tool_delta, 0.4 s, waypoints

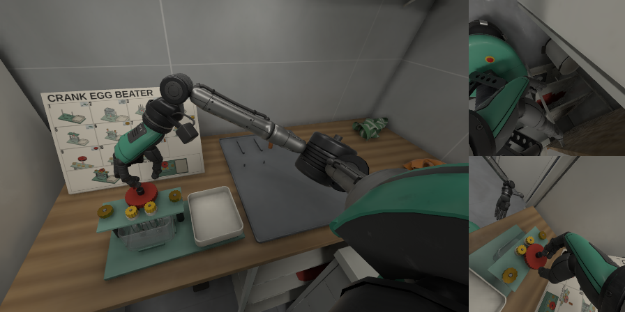R -192 328 303, -5 99 9, -87 0 -49, 25, tips 15 27 125, 23 66 125, 6 67 126, -10 41 66, -22 39 60. L -325 658 -17, 55 -18 81, -6 -98 -18, 96, tips 15 12 123, 21 -106 124, 4 -106 125, -13 -107 122, -28 -104 102. Base. Head -34 36. Camera 1351, 3 64 77, 100 -5 0

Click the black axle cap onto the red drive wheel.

R501500504t500500500i500500500m500500500l500500500 L500500500 B500500500
